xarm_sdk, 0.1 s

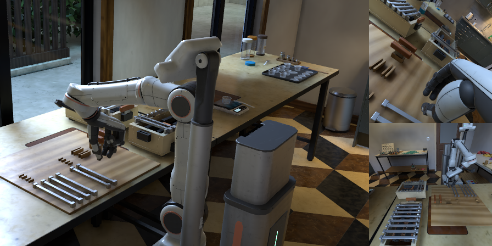R 495 -118 88, 0 -2 -100, -2 -100 2, 15, tips 21 48 176, 34 84 178, 9 85 178, -14 57 93, -30 55 85. Base. Camera -575 1061 867, 49 -79 -38, -83 -55 8
arm.set_servo_cartesian([494.8, -117.5, 87.6, 178.8, -0.1, -1.4])
arm.set_gripper_position(93)
arm.move_thumb(21.5, 48.4, 176.2)
arm.move_index(33.6, 84.4, 178.2)
arm.move_middle(9.3, 85.1, 178.1)
arm.move_ring(-14.2, 57.4, 93.5)
arm.move_little(-30.2, 55.3, 84.6)
base.move(0.0, 0.0, 0.0)

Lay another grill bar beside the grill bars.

arm.set_servo_cartesian([495.0, -87.9, 70.2, 179.7, 0.2, -1.3])
arm.set_gripper_position(98)
arm.move_thumb(21.6, 47.3, 176.5)
arm.move_index(33.6, 85.1, 178.4)
arm.move_ring(-14.3, 57.4, 92.7)
arm.move_little(-30.4, 55.5, 84.2)
base.move(0.0, -0.2, 0.0)
